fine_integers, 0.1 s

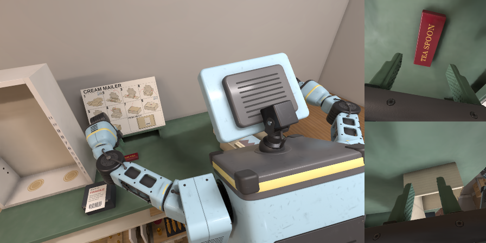R 575 -373 115, -21 58 -79, -94 -34 0, 36. L 582 543 90, 0 -25 -97, 100 6 -1, 70. Base. Camera -194 312 753, 81 -12 -58, -21 -97 -8
57514,-37299,11474,-21782,15335,7495,3641,58225,54294,8998,20261,21483,-2686,7038,0,0,0

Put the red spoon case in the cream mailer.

57512,-37264,11487,-21783,15336,7491,3641,58271,53896,5098,20064,21649,-2662,7038,4,-7,-1
